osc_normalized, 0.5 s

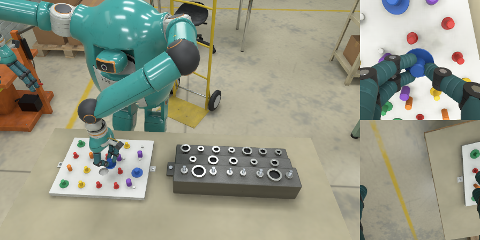R 340 -285 276, 0 0 -100, 0 100 0, 126, tips 0 -75 146, 12 74 147, -12 74 147. L 455 83 91, -3 2 -100, 96 -26 -4, 7, tips 0 12 145, 12 -12 146, -12 -12 146. Base. Camera 960 456 830, -71 -17 -69, -23 97 0

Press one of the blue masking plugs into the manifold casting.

[0.000, 0.000, 0.000, 0.000, 0.000, 0.000, -1.00, 0.000, 0.000, 0.000, 0.000, 0.000, 0.000, 0.000, 0.000, 0.000, -0.063, 0.687, 0.219, 0.000, 0.000, 0.000, 1.00, 0.000, 0.000, 0.000, 0.000, 0.000, 0.000, 0.000, 0.000, 0.000, 0.000, 0.000, 0.000]
